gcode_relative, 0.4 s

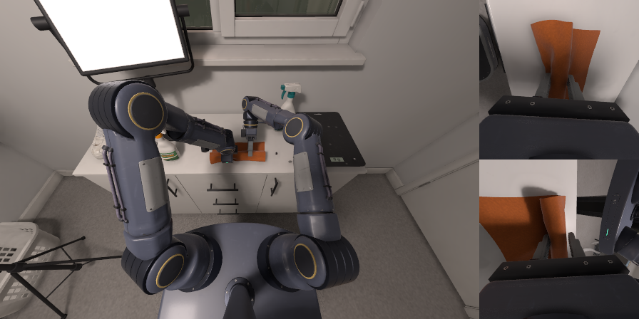R 506 -51 34, -64 1 -77, -77 0 64, 37. L 500 53 28, 40 0 -92, 92 0 40, 32. Base. Head 0 56. Camera 45 0 663, 56 0 -83, 0 -100 0

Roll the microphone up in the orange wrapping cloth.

T1 G91 G1 X0.2 Y0.0 Z-0.8 A-0.2 B-1.9 C0.0 S46.2
T2 G91 G1 X0.7 Y0.6 Z-0.2 A0.0 B1.6 C-0.2 S27.2
